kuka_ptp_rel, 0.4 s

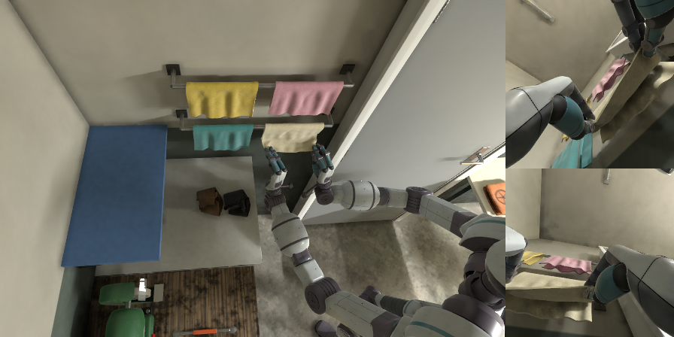R joints 45 31 -51 94 -117 -78 117, 739 -161 1160, 84 -25 48, -46 13 88, 0, tips 20 47 154, 27 65 155, 6 62 153. L joints 49 2 -26 65 17 60 -3, 865 -15 1150, 84 -30 46, 43 -16 -89, 0, tips 16 -45 153, 26 -63 155, 5 -61 155. Torso joints 525. Base. Camera 500 587 2227, 29 -40 -87, -71 -70 8

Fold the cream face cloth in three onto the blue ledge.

R: PTP_REL {A1 -0.96, A2 0.08, A3 0.93, A4 7.12, A5 3.65, A6 4.78, A7 -6.34}
R: GRIP(0.5)
L: PTP_REL {A1 -3.52, A2 3.12, A3 1.44, A4 11.20, A5 0.56, A6 -9.95, A7 0.29}
